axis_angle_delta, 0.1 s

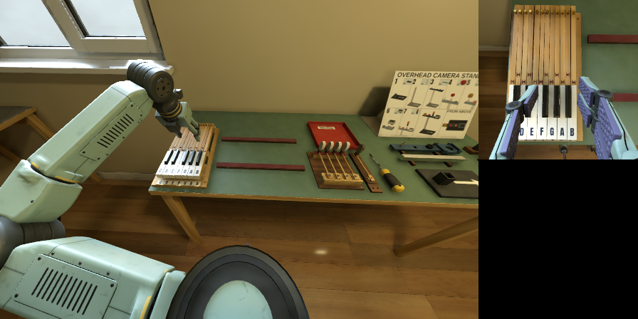R 707 175 159, 42 -3 -91, -7 -100 1, 58. Camera 236 -2 518, 69 -1 -73, -2 -100 0

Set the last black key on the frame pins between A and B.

position: 0.5 1.2 1.7; rotation: -0.02 -1.00 0.00 7.5; gripper: 9.8
